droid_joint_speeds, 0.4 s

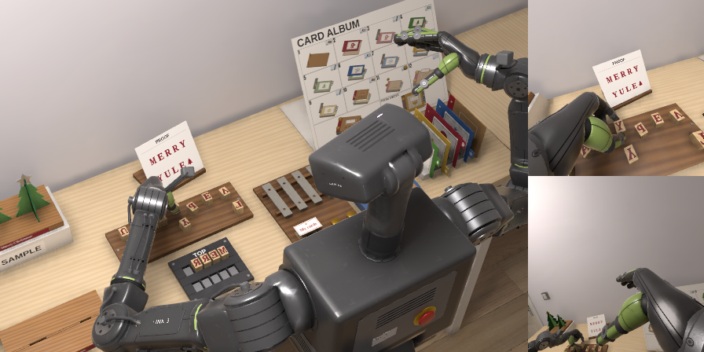R joints 16 52 48 128 97 -76 53, 360 -312 1271, 38 84 -39, 89 -22 40, 96, tips 15 -12 123, 21 106 124, 4 106 125, -13 107 122, -28 104 102. L joints 44 36 -51 90 43 -53 54, 584 130 859, 3 -43 -90, -100 -6 0, 10, tips 15 -29 124, 15 -64 125, 6 -44 67, -10 -40 59, -21 -39 54. Torso joints 431. Base. Camera -596 601 2373, 57 -35 -75, -50 -86 2

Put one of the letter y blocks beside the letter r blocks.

[0.00, 0.00, 0.00, 0.00, 0.00, 0.00, 0.00, 0.00, 0.000, 0.000, 0.000, 0.000, 0.000, 0.000, 0.000, 0.000, 0.000, 0.000, 0.000, 0.000, 0.000, 0.000, 0.000, -0.25, 0.36, 0.10, 0.61, -0.03, -0.09, 0.18, 1.00, 0.000, 0.000, 0.000, 0.000, 0.000, 0.000, 0.000, 0.000, -0.006, 0.000, -0.001, -0.003, -0.001, -0.003, -0.006, 0.000, 0.000, 0.000, 0.000]
